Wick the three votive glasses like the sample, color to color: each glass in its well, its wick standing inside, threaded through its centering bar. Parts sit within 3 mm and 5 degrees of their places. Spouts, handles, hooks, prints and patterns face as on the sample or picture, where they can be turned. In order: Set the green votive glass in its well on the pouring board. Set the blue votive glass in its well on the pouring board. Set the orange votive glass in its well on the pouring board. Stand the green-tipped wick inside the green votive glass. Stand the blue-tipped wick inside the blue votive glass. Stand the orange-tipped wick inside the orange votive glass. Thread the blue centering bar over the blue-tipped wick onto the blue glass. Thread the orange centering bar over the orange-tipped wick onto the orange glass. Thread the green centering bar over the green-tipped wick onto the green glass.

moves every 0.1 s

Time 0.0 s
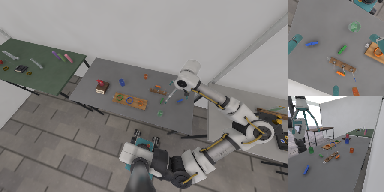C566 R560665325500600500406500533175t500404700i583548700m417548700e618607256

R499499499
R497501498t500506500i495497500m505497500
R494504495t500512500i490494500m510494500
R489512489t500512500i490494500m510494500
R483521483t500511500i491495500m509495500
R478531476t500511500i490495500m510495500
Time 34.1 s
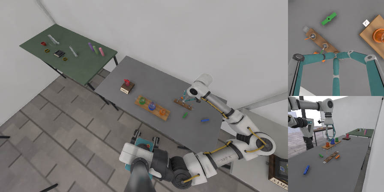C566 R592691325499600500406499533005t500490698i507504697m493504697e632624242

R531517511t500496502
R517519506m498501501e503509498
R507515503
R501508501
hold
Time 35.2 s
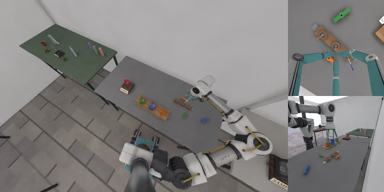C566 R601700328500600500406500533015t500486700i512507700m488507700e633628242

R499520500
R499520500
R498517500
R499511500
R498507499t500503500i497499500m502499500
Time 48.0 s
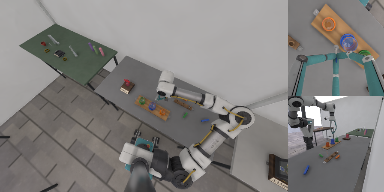C566 R532684324501600500406501533000t500494699i505503699m493503699e607608269

R459497489m505499499e480492513
R469499492e485495510
R481502495
R489502497
hold
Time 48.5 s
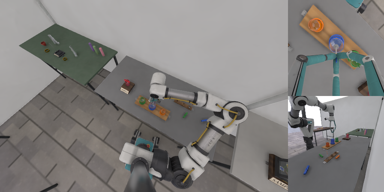C566 R522684322500600500406500533000t500494699i506503699m494504699e600605274

hold
R499500500
Ri497499499m503497498
hold
hold
R499503499
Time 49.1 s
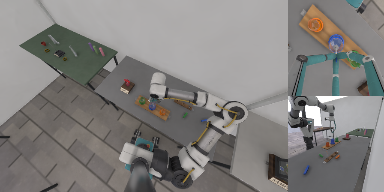C566 R522685322500600500406500533000t500494699i506504699m494503699e600606274

R499510499
R499521499
R498530500i497498499m504499499
R498536500
R498537500e504518507
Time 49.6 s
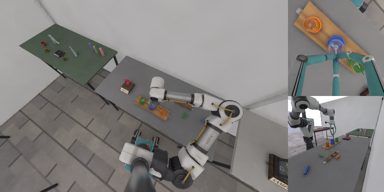C566 R522696322500600500406500533000t500495699i506503699m494503699e601611277

R498531499e504515505
R499523499e503510503
R498514499
R499508499500500500500i497499499m503498499
R498504499t500501500i499500500m501499500
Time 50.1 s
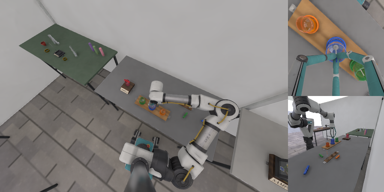C566 R522705322500600500406500533000t500495699i506504699m494503699e601615279

Rt500499500i501500500m499500500
Rt500498500i501501500m499501500
Rt500498500i502501500m498501500
Rt500497500i502501500m498502500
Rt500494500i505503500m495503500
Rt500494500
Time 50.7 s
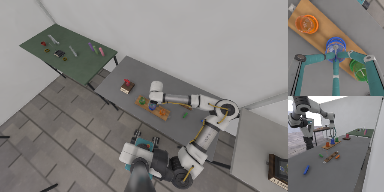C566 R522705322500600500406500533009t500490699i509505699m490506699e601615279

hold
hold
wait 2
R499494499
R499487499
R500477499
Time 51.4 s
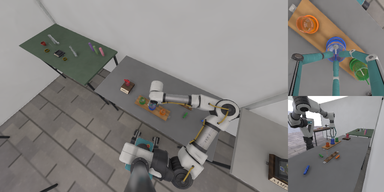C566 R522703322500600500406500533016t500486699i512507700m487507700e601614278

R504471499
R516469499
R531472499e522493477
R547477499e531498470
R556483499e535501465
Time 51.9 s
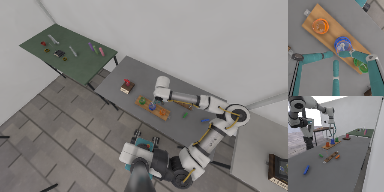C566 R532692322500600500406500533016t500486699i512507700m487507700e608611271

R562488498
R563492498
R564495498
R564496498e530514464
R564497498e527513464
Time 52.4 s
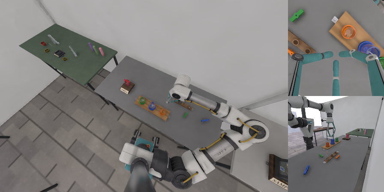C566 R560688321499600500406499533016t500486699i512507700m487507700e623615254

R564498498e524513465
R563500499e521516469
R564502499e519517470
R563504499e517518472
R563506498e515516473
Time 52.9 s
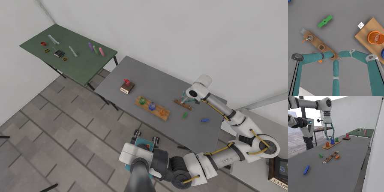C566 R589688321499600500406499533016t500486699i512507700m487507700e632621239

R560511498e513517476
R557516498e511517480
R546521498e509518485
R533523499e506514491
R518521499
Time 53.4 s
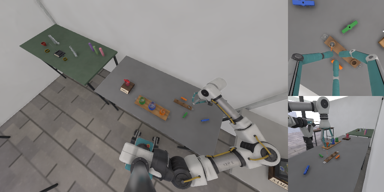C566 R613697321499600500406499533016t500486699i512507700m487507700e636629232

R508516500
R502508500
R499503499
hold
hold
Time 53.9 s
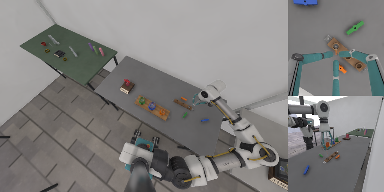C566 R615701320500600500406500533016t500486699i512507700m487507700e637631231

hold
R498505500
R498512501
R499520501
R499524501
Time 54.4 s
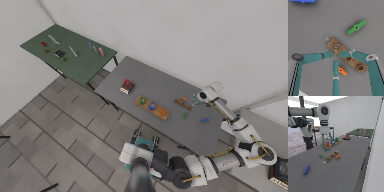C566 R615707321500600500406500533016t500486699i512507700m487507700e637632231

R499520499
R499513499t500502500i498498500m503499500
R499506499t500504500i496497500m504497500
R498503499t500504500i496497500m504497500
Rt500504500i495498500m504497500
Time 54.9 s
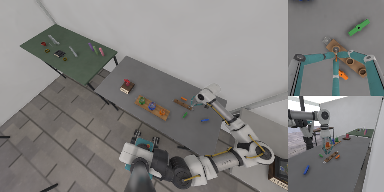C566 R615712321500600500406500533006t500490699i508504700m492504700e637635231

Rt500504500i495498500m505498500
R499499500t500504500i496498500m505498500
Rt500504500i496498500m504498500
Rt500502499i496497498m504498498
hold
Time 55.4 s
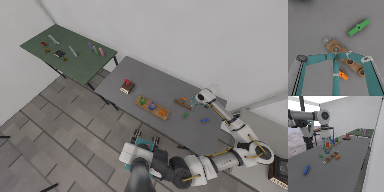C566 R615712321500600500406500533000t500493699i505503700m495503700e637635232

hold
R499493499
R498487499
R496478499e499491499
R492472498
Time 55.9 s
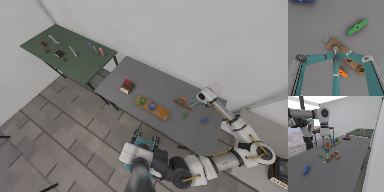C566 R614708321500600500406500533000t500492699i505503699m495503699e637634232

R479467495
R464465493
R451468490i497499499m502497499
R443471489e493481508
R440476487
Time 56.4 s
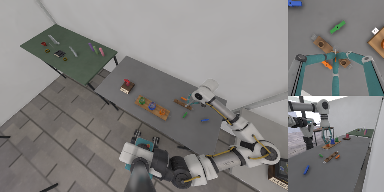C566 R597694318500600500406500533000t500492699i505503699m494502699e635627234

R438479487
R437482487
R436484487
R436487487i497498499m503499499e485481521
R436489487e482479523
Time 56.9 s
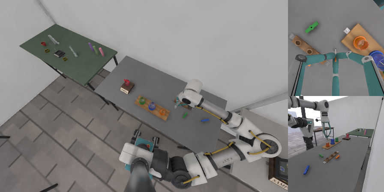C566 R569687312501600500406500533000t500492699i505503700m494502700e629618242

R437495487
R440502488
R451512490
R465519492
R479519495
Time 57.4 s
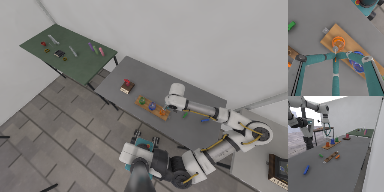C566 R548691307501600500406501533000t500492699i505503700m495503700e622612254

R490516497
R496509499
hold
hold
hold
R498505499e501501499
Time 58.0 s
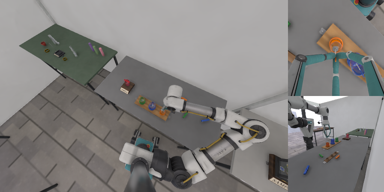C566 R546694307500600500406500533000t500492699i505503700m495503700e621614256

R498512498
R497524498
R498532498
R498532499
R498526500
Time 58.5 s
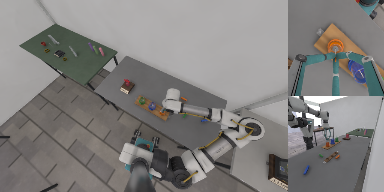C566 R546705307500600500406500533000t500492699i505503700m495503700e622618258

R498517499
R499510499i498498499m502499499
R499504499t500501500i499499500m501500500
R499502500t500499500i501500500m499500500
Rt500498500i501501500m499501500
